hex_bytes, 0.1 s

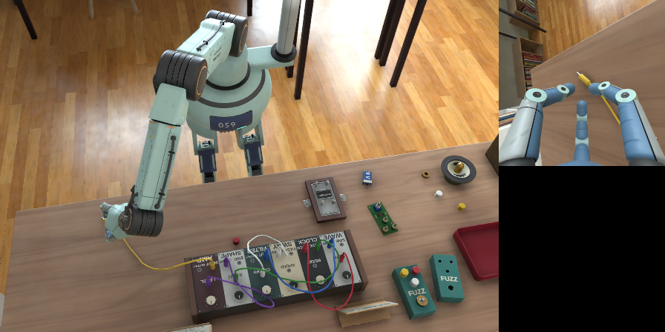R -367 1139 651, -52 74 42, 59 67 -46, 26, tips 0 -20 146, 18 11 146, -18 11 146. Base. Camera 1199, 1 80 60, 100 -1 0

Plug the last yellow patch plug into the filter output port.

80380B80E800800800D1C800800800800800800800800800800800800
